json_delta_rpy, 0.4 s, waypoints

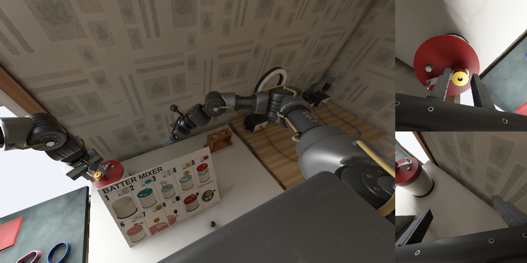R 599 -88 223, 42 59 -69, 81 -58 0, 110. L 544 250 170, 0 0 -100, -46 89 0, 37. Base. Camera 123 -32 741, 62 -27 -74, -41 -91 0

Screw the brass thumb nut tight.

{"right": {"position": {"x": -0.1, "y": -0.4, "z": 0.0}}, "left": {"position": {"x": -0.1, "y": -1.0, "z": 1.0}, "rotation": {"roll": 0.1, "pitch": 0.0, "yaw": 34.5}}}
